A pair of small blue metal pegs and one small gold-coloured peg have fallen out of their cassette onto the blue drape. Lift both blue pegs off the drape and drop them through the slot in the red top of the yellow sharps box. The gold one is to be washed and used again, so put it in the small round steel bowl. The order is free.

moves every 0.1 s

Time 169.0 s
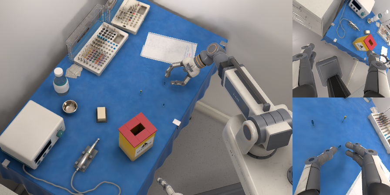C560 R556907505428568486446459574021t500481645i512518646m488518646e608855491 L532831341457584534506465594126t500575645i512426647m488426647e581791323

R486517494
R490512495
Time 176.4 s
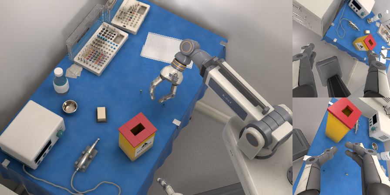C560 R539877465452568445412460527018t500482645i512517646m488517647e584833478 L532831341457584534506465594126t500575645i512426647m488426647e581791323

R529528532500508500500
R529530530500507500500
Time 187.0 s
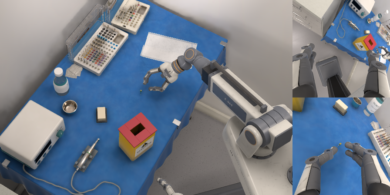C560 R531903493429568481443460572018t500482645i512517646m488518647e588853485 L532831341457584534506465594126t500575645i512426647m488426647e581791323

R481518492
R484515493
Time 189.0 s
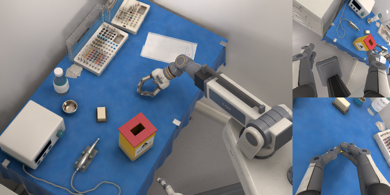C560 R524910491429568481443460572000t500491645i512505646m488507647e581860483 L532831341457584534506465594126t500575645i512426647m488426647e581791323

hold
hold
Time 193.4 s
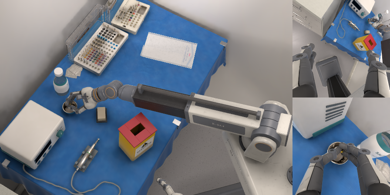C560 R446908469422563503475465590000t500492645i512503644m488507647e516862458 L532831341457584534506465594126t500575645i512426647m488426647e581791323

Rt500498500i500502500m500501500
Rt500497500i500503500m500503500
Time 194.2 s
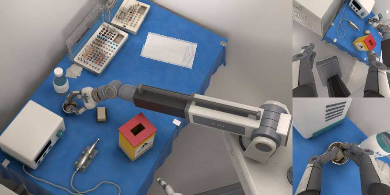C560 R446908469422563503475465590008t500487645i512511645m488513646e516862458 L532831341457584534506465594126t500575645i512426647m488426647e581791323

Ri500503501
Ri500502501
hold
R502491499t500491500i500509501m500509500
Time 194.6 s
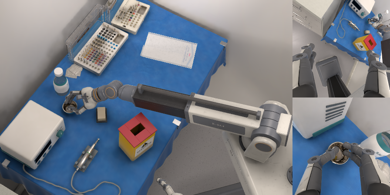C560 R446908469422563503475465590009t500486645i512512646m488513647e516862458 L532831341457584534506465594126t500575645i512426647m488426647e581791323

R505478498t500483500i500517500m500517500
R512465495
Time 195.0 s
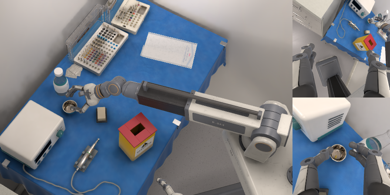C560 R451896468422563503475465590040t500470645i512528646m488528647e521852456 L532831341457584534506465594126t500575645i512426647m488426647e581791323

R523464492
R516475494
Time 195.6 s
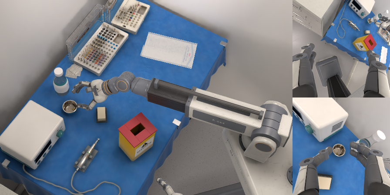C560 R457886465422563503475465590043t500469645i512529647m488529647e528843454 L532831341457584534506465594126t500575645i512426647m488426647e581791323

hold
hold
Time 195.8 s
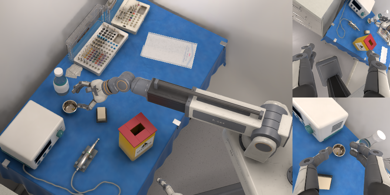C560 R457886465422563503475465590043t500469645i512529647m488529647e528843454 L532831341457584534506465594126t500575645i512426647m488426647e581791323

hold
hold
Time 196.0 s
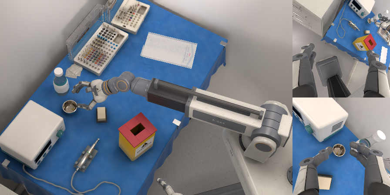C560 R457886465422563503475465590043t500469645i512529647m488529647e528843454 L532831341457584534506465594126t500575645i512426647m488426647e581791323

hold
hold
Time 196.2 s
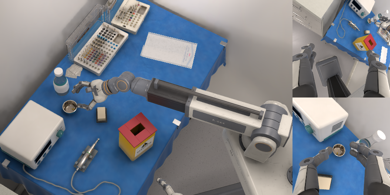C560 R457886465422563503475465590043t500469645i512529647m488529647e528843454 L532831341457584534506465594126t500575645i512426647m488426647e581791323

done
